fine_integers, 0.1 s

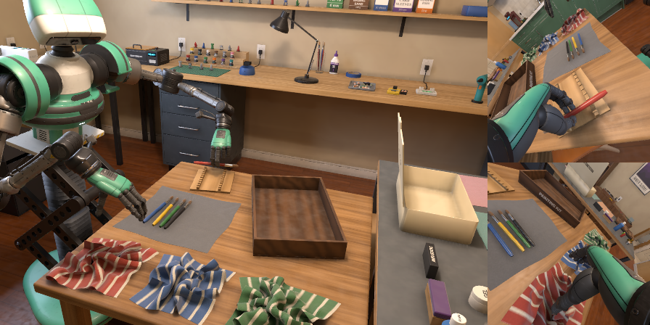R 464 -298 871, 0 1 -100, 94 34 1, 96, tips 15 -12 123, 21 106 124, 4 106 125, -13 107 122, -28 104 102. L 504 253 790, -1 -1 -100, -26 97 -1, 8, tips 15 -35 124, 24 -58 125, 6 -58 124, -10 -41 58, -22 -41 53. Base. Camera 1040 -1003 1425, -29 86 -42, 94 34 4
46421,-29784,87105,-17960,-25736,-146,9600,1495,-1203,12306,2111,10564,12424,395,10632,12533,-1254,10667,12163,-2815,10435,10223,50440,25254,78997,4109,-31046,174,843,1506,-3493,12383,2365,-5838,12463,600,-5836,12448,-1012,-4056,5844,-2152,-4105,5278,0,0,0

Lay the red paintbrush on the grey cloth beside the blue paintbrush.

46417,-29783,87127,-17960,-25737,-148,9600,1492,-1200,12307,2112,10562,12425,393,10631,12533,-1256,10666,12164,-2816,10434,10224,49877,23341,80660,5325,-30863,180,0,1519,-3985,12258,2301,-5645,12409,591,-5606,12360,-1041,-4082,5836,-2102,-4107,5265,-3,7,-2
